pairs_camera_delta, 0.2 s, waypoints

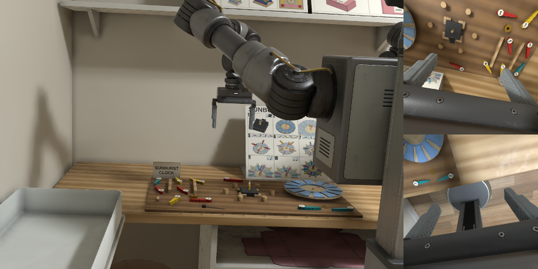R 551 -3 1391, -5 98 19, 100 4 6, 110. L 101 -31 1519, -5 98 19, -100 -4 -6, 110. Camera 488, 5 -98 -19

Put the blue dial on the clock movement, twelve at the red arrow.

R: position x=+0 y=+0 z=+0 rotation rx=+0.0 ry=+0.1 rz=+0.0 | L: position x=+17 y=+6 z=-1 rotation rx=-0.3 ry=+5.4 rz=+1.0 grip=-40
